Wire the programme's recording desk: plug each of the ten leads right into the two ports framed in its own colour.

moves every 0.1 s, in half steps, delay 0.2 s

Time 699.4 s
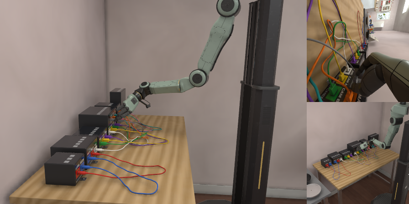C511 R446600626422563499501500400014t520533648i521580650m508552587r487549578e565539627

R555448501
R561440510
R548452514
R521478507
hold
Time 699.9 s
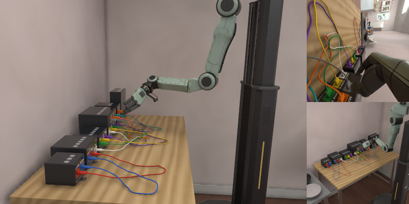C511 R459588626422563499501500400014t520533648i521580650m508552589r487548580e579543623

R497502500
hold
R511488506t500496500i499503499
R530470515t500493500i499506499
R548458528t500490500i499509500
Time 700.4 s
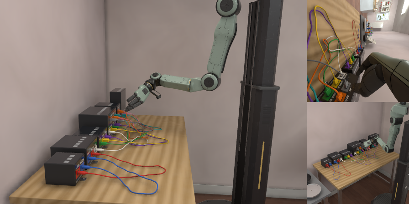C511 R462586627422563499501500400014t520533648i521580650m508552589r487549580e581544622

R559454539t500489500i500511500
R562452545t500489500i500511500
R561454544t500489500i500511500
R551462539t500489500i500511500
R542472534t500490500i500509500
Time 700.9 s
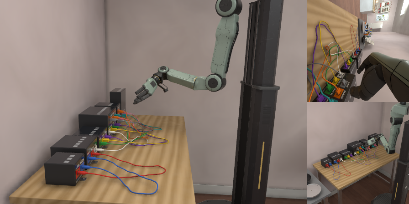C511 R475575636422562499501500400034t520520649i520593650m508552590r487549580e588544620

R530480524
R516488516
R507494510
hold
hold
